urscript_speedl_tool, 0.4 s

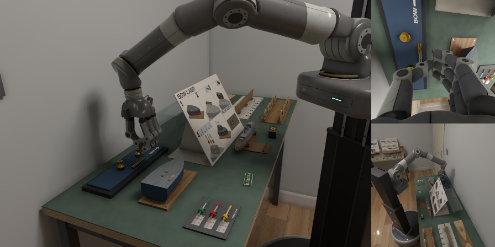R -155 427 935, 13 99 -4, 89 -13 -43, 0, tips 0 -12 176, 30 7 179, 0 9 178, -30 10 178. Base. Camera 1334, -1 35 94, 100 2 0

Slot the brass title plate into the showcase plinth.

speedl(in_tool([0.001, -0.080, 0.052, 0.00, 0.00, 0.00]), a=5)
rq_move(255)
set_thumb([0.000, 0.000, 0.000])
set_index([0.000, 0.000, 0.000])
set_middle([0.000, 0.000, 0.000])
set_ring([0.000, 0.000, 0.000])
set_base([0.000, 0.000, 0.000])
